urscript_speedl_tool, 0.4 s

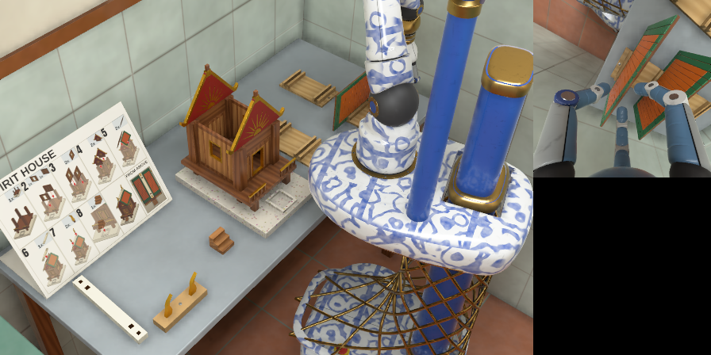R 364 1235 1598, 0 100 0, -77 0 64, 40, tips 0 -28 147, 24 14 147, -24 14 147. Base. Camera 1408, 0 71 70, 100 0 0

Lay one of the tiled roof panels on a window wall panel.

speedl(in_tool([-0.010, 0.011, 0.033, 0.01, 0.02, 0.00]), a=5)
rq_move(183)
set_thumb([0.000, 0.000, 0.000])
set_index([0.000, 0.000, 0.000])
set_middle([0.000, 0.000, 0.000])
set_base([0.000, 0.000, 0.000])
